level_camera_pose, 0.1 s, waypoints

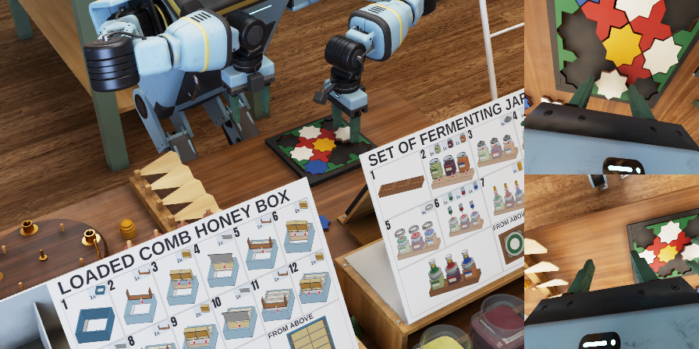R -85 1002 1518, -1 100 0, 87 1 50, 64. L 136 1095 1559, 1 100 0, -50 1 87, 59. Base. Camera 1132, -4 62 79, 100 6 0
R479750630499600500587501550064 L534774640501600500450501587059 B500500500

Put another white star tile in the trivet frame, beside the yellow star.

R479750630499600500587501549064 L534775640501600499449501586057
